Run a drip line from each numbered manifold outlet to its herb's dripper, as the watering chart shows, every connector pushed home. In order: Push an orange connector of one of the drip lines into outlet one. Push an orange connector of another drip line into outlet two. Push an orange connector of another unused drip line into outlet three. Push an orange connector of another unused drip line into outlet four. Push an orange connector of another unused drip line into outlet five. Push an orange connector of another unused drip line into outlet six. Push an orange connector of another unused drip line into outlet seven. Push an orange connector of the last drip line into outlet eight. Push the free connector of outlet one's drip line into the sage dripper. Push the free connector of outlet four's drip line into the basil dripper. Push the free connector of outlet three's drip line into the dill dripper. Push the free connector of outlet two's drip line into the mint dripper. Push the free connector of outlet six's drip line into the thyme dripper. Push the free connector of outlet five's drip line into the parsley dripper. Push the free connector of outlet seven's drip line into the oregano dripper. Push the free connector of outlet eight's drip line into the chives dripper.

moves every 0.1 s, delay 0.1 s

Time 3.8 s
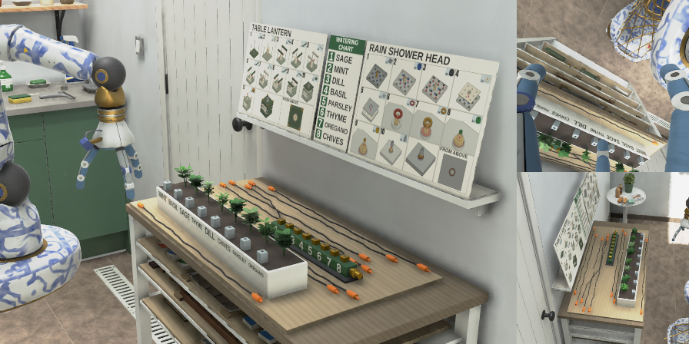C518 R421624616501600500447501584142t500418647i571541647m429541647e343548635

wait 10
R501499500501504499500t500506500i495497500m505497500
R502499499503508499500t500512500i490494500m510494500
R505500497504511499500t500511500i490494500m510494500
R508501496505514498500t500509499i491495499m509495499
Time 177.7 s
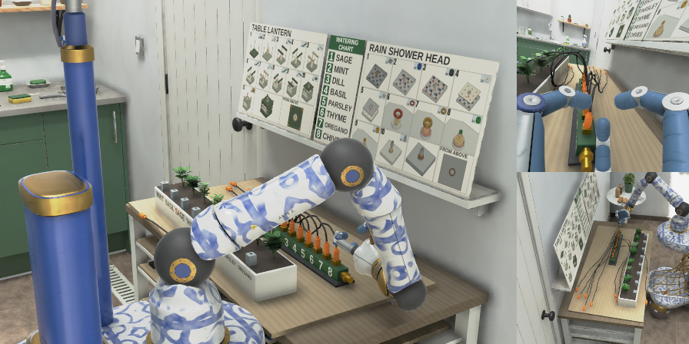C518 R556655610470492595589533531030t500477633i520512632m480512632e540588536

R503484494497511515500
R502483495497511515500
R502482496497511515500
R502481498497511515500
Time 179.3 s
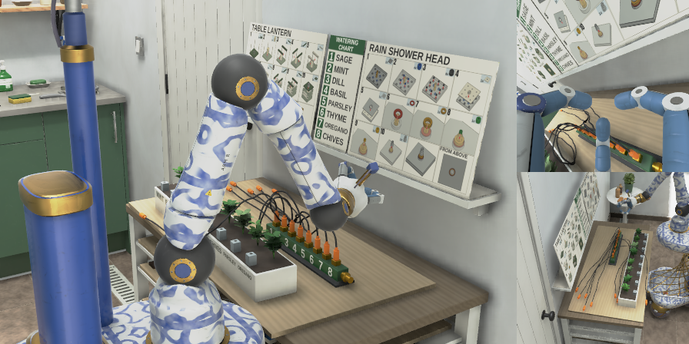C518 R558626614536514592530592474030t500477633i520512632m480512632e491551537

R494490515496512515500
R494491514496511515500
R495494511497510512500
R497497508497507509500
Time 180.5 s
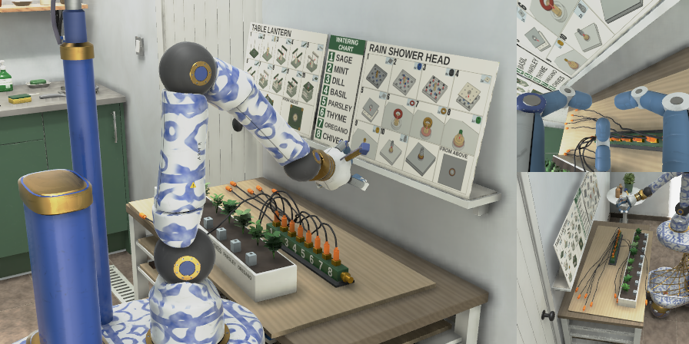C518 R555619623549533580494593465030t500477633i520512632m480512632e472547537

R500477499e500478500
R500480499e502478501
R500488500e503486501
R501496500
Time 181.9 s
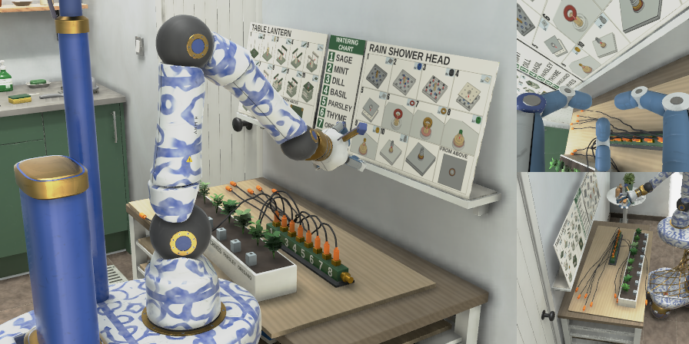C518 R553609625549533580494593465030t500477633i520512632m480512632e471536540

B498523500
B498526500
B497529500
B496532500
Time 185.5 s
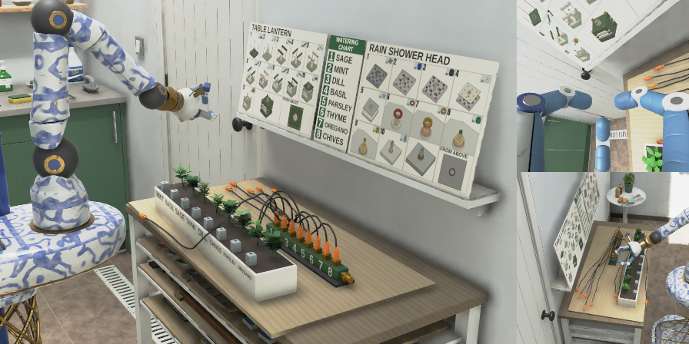C518 R464609741549533580494593465030t500477633i520512632m480512632e381536655

hold
hold
hold
hold
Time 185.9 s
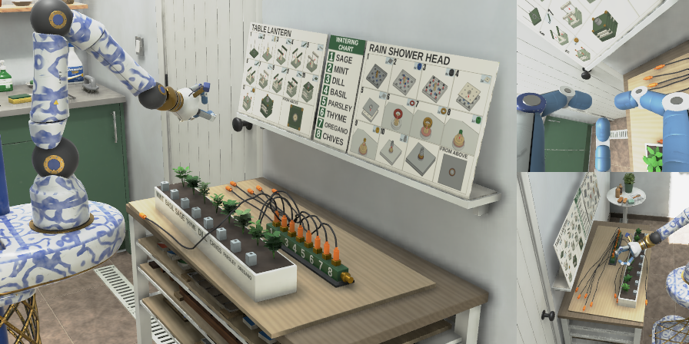C518 R464609741549533580494593465030t500477633i520512632m480512632e381536656

hold
R499500499497503502500
R497499497494507504500
R494500496491510505500
R491502495489511506500
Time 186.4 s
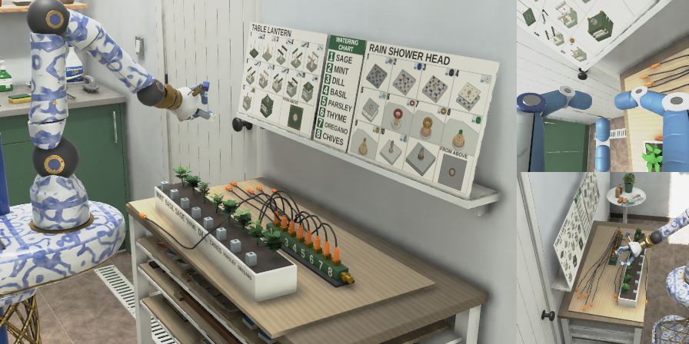C518 R463610740552538577490592462030t500477633i520512632m480512632e378536655

R489505493488512507500
R486507491488513507500
R484510490488513508500
R482513489489513508500
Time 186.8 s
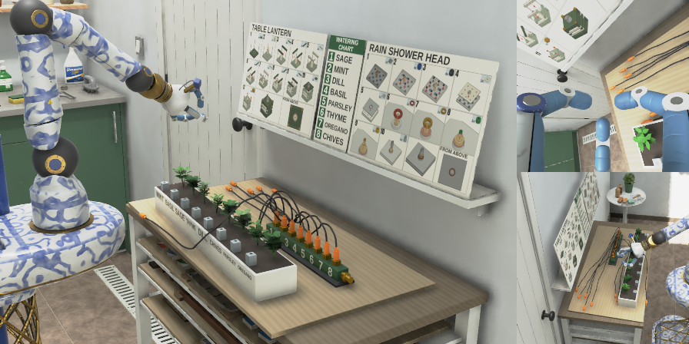C518 R459612737559554560474583451030t500477633i520512632m480512632e369536654

R481515488489512508500e492501499
R479518487489512509500
R477520487489512510500
R475524486490512510500
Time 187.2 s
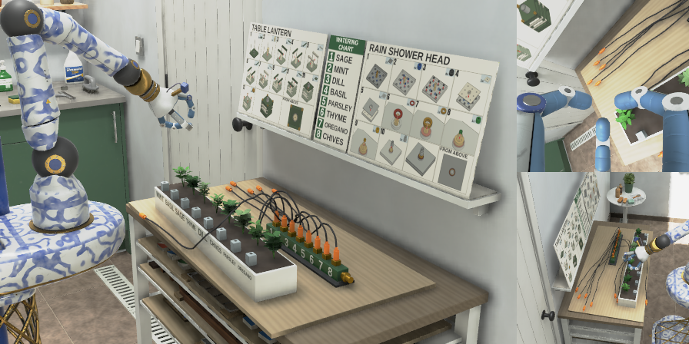C518 R451619731561569539455571446030t500477633i520512632m480512632e364537653

R473527485490512511500
R473529485491512511500
R473533485491511512500
R472537485492510514500
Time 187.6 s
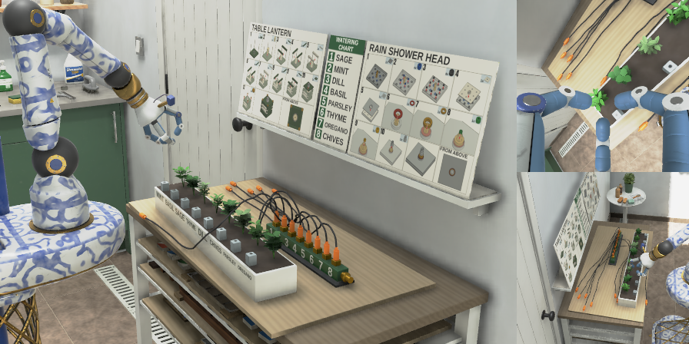C518 R439630724555581519436555447030t500477633i520512632m480512632e366536654

R472539486493509515500
R474541487494507515500
R478543489496503516500
R481543491498499517500
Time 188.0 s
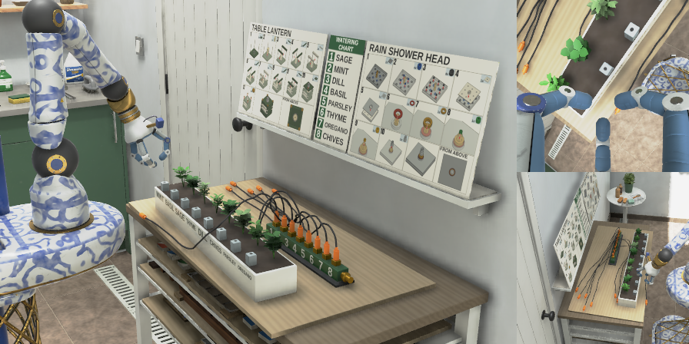C518 R427647718539592504420536452030t500477633i520512632m480512632e378536659

R487538493500494517500e542506508
R492531496503490515500e540507503
R496524499505487512500e535508498
R498518501505486510500e533509494
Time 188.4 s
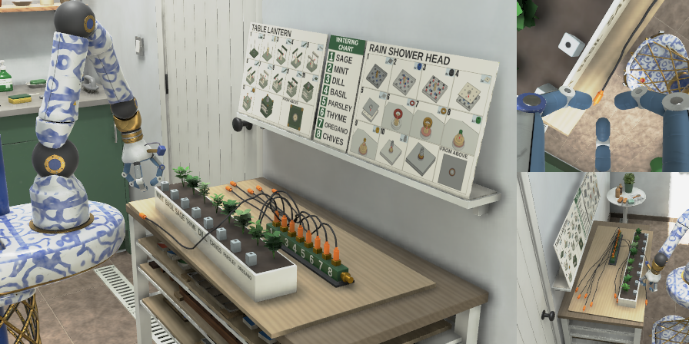C518 R421663715517598505418517445030t500477633i520512632m480512632e395538662

R500512500504487507500e531509490
R501507500503490505500e526508489
R500503500502494503500e515505493
hold
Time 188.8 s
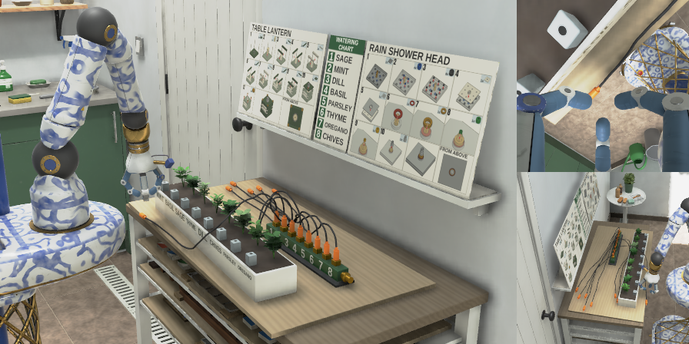C518 R420669715504599512428511432030t500477633i520512632m480512632e407542659

hold
hold
R498510502501502498500
R496519505502504497500
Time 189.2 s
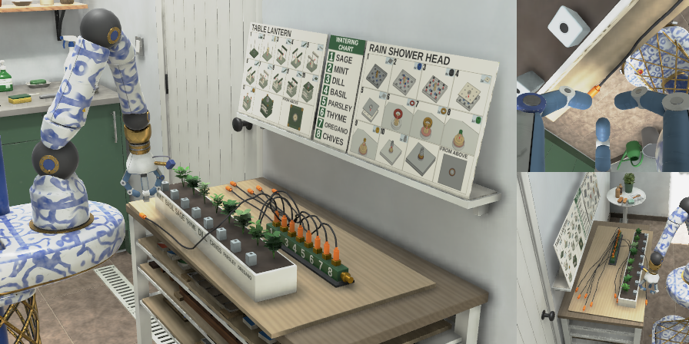C518 R420669715503599513429511431030t500477633i520512632m480512632e409542658

R494522507502505497500
R494521507503506497500
R494520506503506497500
R494518506502505497500e475504541
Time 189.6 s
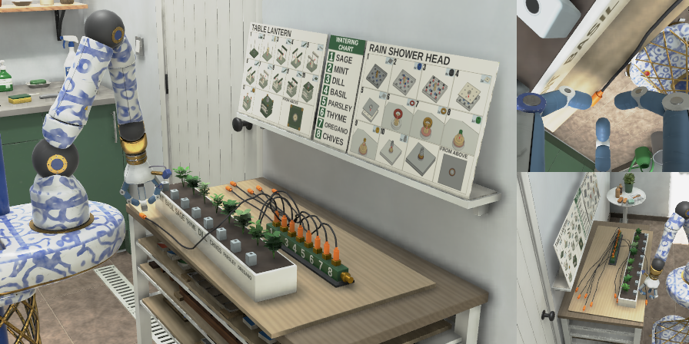C518 R418678718508598516425516436030t500477633i520512632m480512632e408544671

R496512504e476503531
Re485501514
R500499500500501499500e495499503
R500499500e499499500
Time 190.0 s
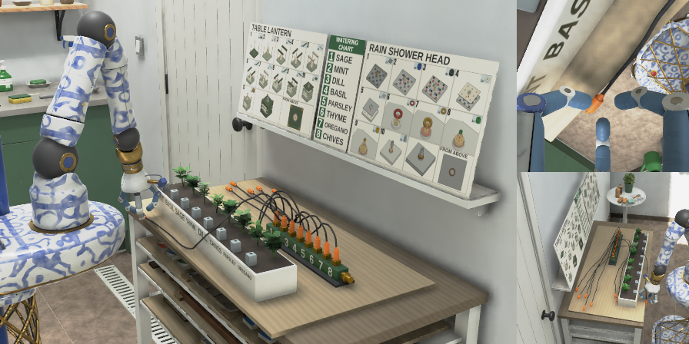C518 R416684720510598517423519439030t500477633i520512632m480512632e400546683

Re499500500
hold
hold
hold
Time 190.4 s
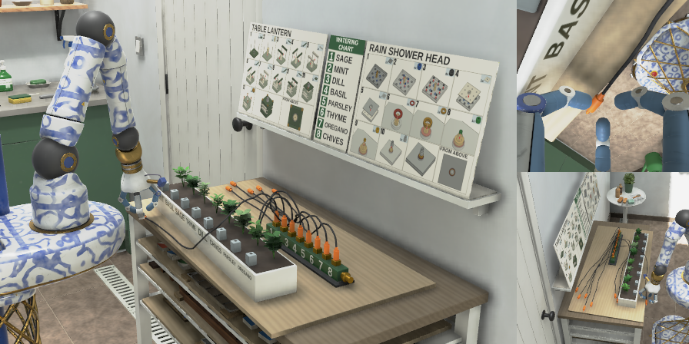C518 R416684720511598517422519440030t500477633i520512632m480512632e400546683

R501500501
R501500503 B498498500
R501500507 B495495500
R502499509 B493493500
R503499511 B492492500
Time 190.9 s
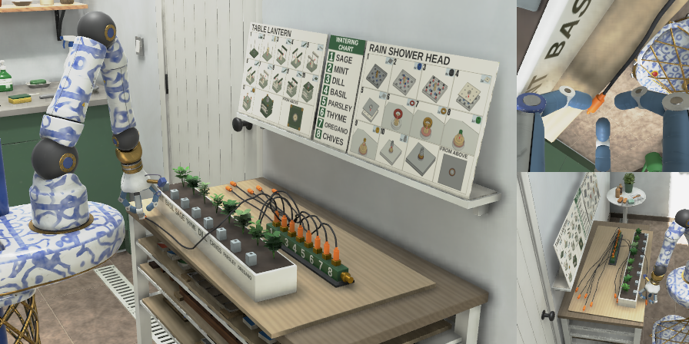C518 R416684720511598517422519440030t500477633i520512632m480512632e401546682

R503500513 B491491500
R503500514 B490490500
R503500513 B490490500
R503499513 B490490500
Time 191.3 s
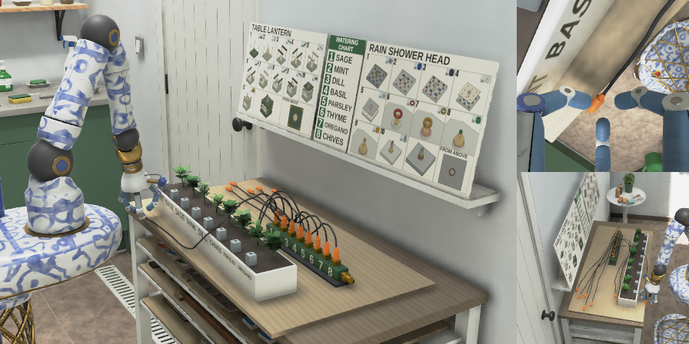C518 R416684720511598517422519440030t500477633i520512632m480512632e404548677

R503499511 B492491500
R502500508 B493493500
R502500506 B495496500
hold
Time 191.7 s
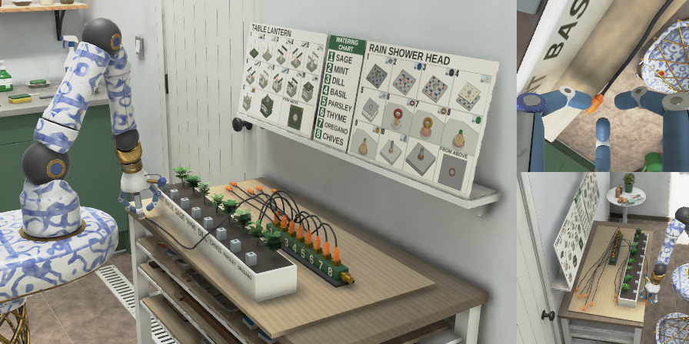C518 R416684719511598517422519440030t500477633i520512632m480512632e406549673

R500500501
hold
hold
R500501500502500497500
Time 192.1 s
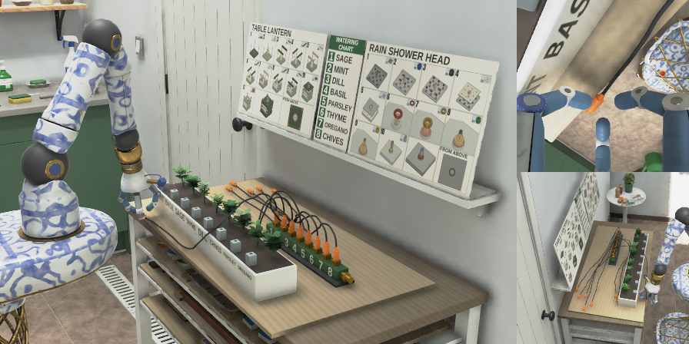C518 R416684720511598517422519440030t500477633i520512632m480512632e406550672

R499502501503500495500e474497514
R498501502504500494500e474497514
R498502500503500493500e484499510
R496503500504500491500
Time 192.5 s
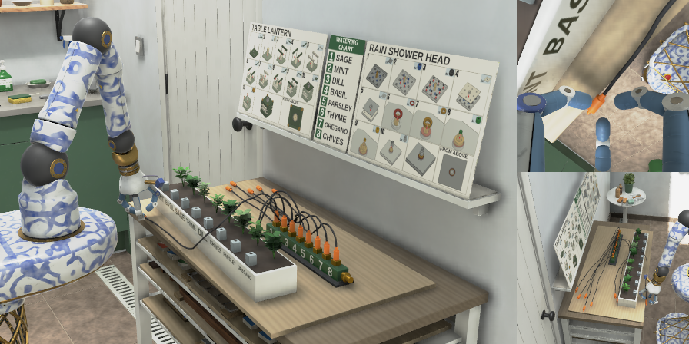C518 R416684720517596521424526441030t500477633i520512632m480512632e398549677

R496504502507500489500
R497503504509500489500
R497504505508499490500
R499508505
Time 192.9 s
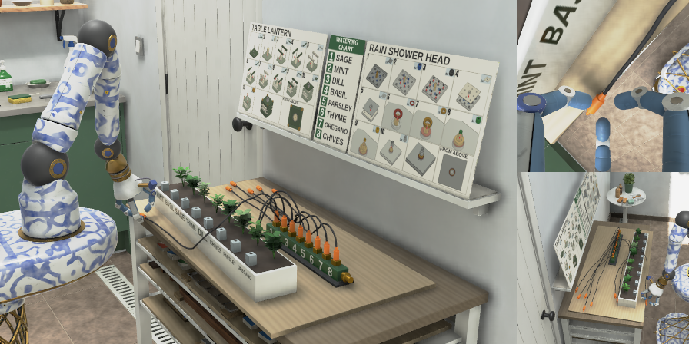C518 R415686721530591529428541444030t500477633i520512632m480512632e402551679

R502511504502500498500
R503509503
R502505502
hold
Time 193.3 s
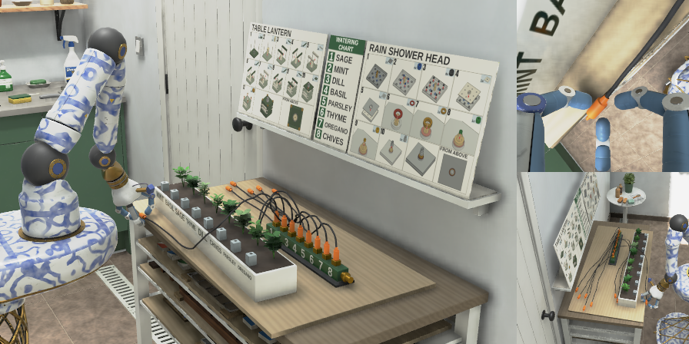C518 R416690723535588533431548445030t500477633i520512632m480512632e407556683

hold
Rt500501500m501499500
R500500500t500505500i496498500m504497500
hold
Rt500504500i496498500m504498500
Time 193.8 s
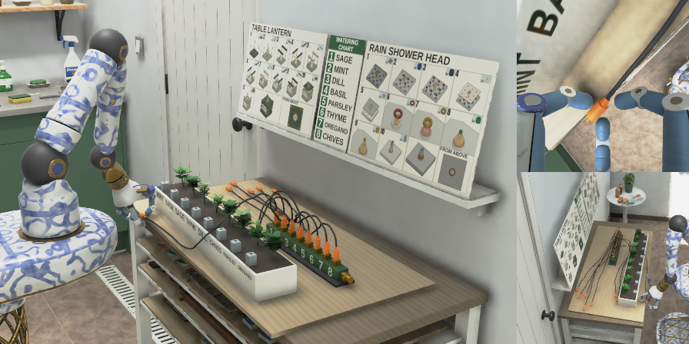C518 R416690723535588533431548445028t500479633i520511632m481511633e407557683

Rt500503500i496497500m504498500
Rt500503500i496497500m504498500
Rt500501500i496497500m504497500
Rt500503498i495497497m505497497
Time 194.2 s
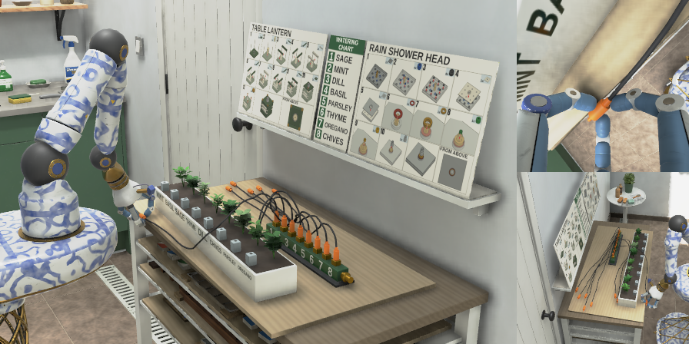C518 R416690723535588533431548445018t500483633i515509633m486508633e407557683

Rt500509493i488493490m512493490
Rt500515488i482489483m518489483
Rt500514491i484490487m515490487
Rt500511494i489492492m509492493
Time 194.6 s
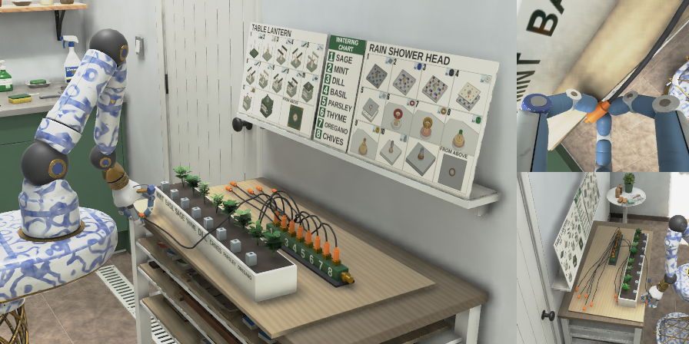C518 R416690723535588533431548445009t500484631i510508629m493507629e407557683

Ri490492493
Ri490491493
Rt500512493i489491492m509492493
R501501500
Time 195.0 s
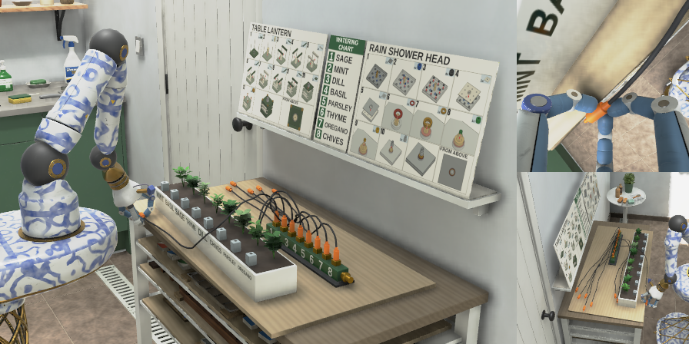C518 R416690723535588533431548445009t500484632i509508630m494507629e407557683

hold
Rt500513493i488490491m509491492
R501501499t500514492i486489489m511490490
Rt500516490i484488486m513489487
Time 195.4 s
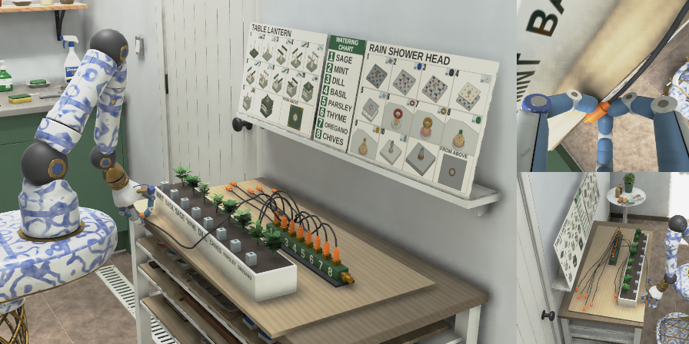C518 R416690723535588533431548445008t500485632i509508630m494507629e408557684

Rt500517489i483488485m514488486
R500498499
R499494499
R498487499t500515491i486489488m512490489
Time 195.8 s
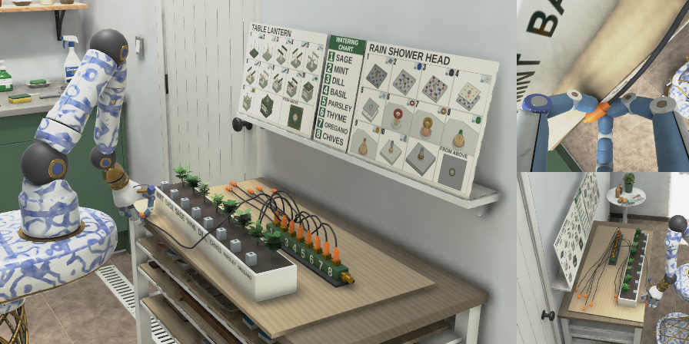C518 R416690723535588533431548445008t500485632i508508630m494507629e407557683

R498481499t500513493i489490491m509491492
R498485499
R499493500
Rm510491491
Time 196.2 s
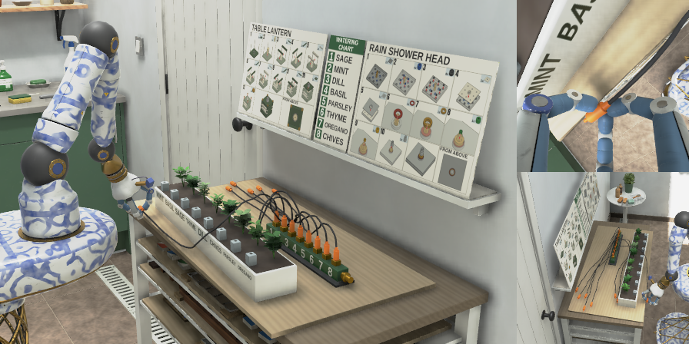C518 R415684723535588533431548446008t500485633i508508631m494507630e402551678

hold
hold
R501498499498500497500
R501496498495500493500
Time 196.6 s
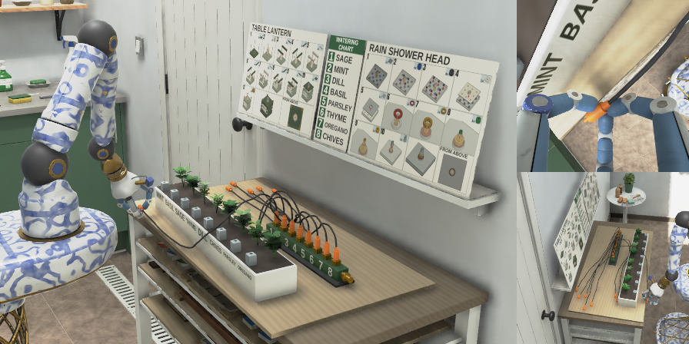C518 R415684723535588533431548445008t500485633i508508631m494507630e402551678

R502493497493500489500
R503490495491500486500t500515490i487489488m511490489
R504487494489500485500t500517489i485488486m513489487
R504485493487500485500t500518487i483487484m515488485
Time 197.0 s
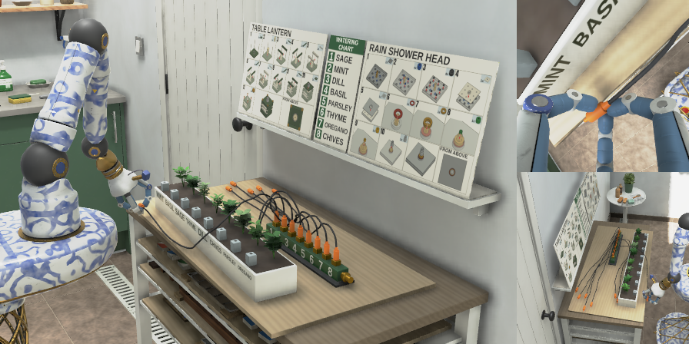C518 R416681721547585525438552441008t500485633i508508631m494507630e394550681

R505483492486501485500
R506481491486502486500m515487485
R508479491486503487500
R510477490485503487500
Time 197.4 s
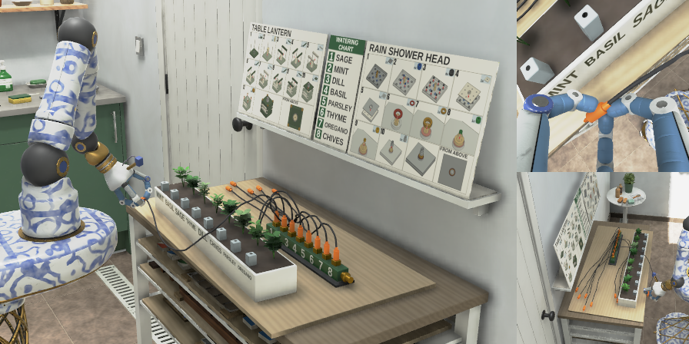C518 R419673717564577509448551432007t500485633i508508630m495507630e388549683

R511476489484503488500
R512474488484503488500
R514473488484503489500
R516473488483503490500
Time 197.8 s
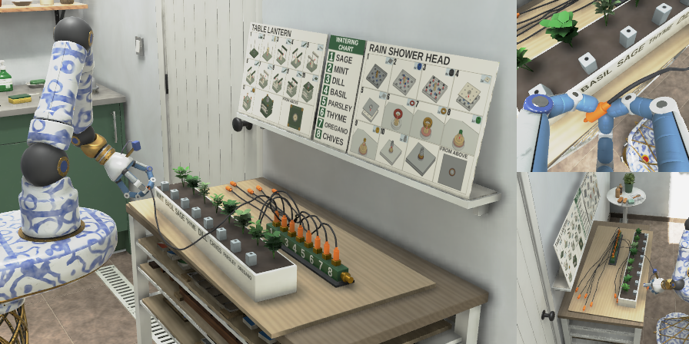C518 R423663712576565491453544423007t500485633i508508630m495507630e385549683

R518473487482503491500
R519473487482503492500
R521475487482503492500
R522478487482502493500
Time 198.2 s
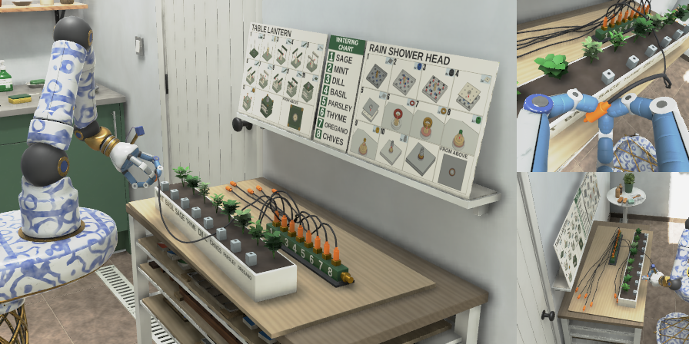C518 R431651706582551473455529416007t500485633i508508630m495507630e386549683

R523482488482502494500
R524485488482502494500
R524490488481501495500
R524497489481501496500
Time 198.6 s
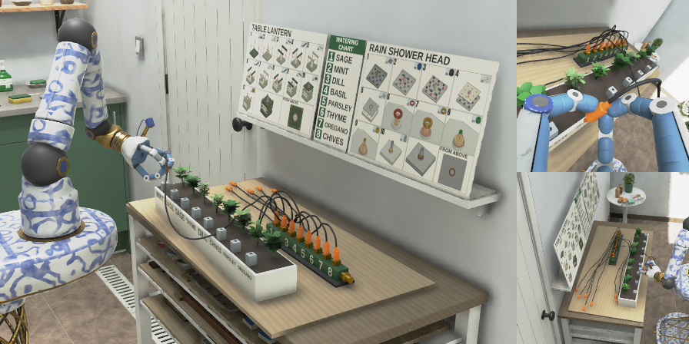C518 R440643700584535459453510412007t500485633i508508630m495507630e388551685

R523506490481500497500
R523514491481500498500
R520518493483499499500
R515520495487499499500t500517489i485488486m513488487
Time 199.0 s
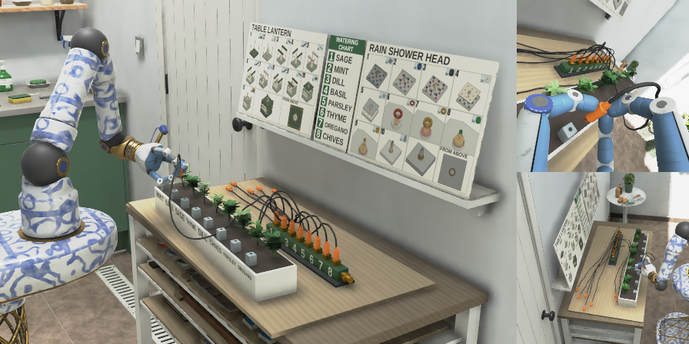C518 R450644696585519451452487413007t500485633i508508630m495507630e394558693

R508515497492499499500t500518487i484487484m515487485
R503506499t500516489i486488487m512489488
Rt500514491i489490490m510490491
R500500499
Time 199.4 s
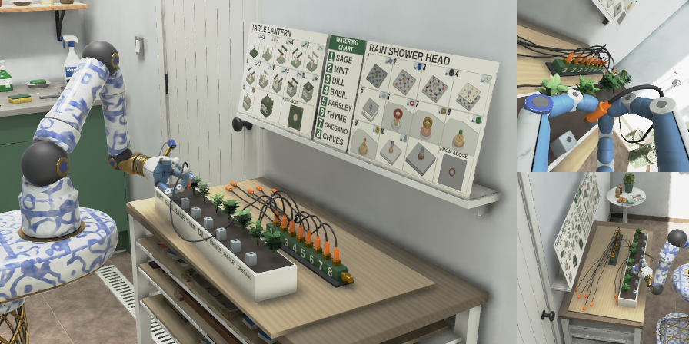C518 R455650695586511449453476415007t500485633i508508630m495507630e398566699

hold
hold
R495508503
R490520507499500500500
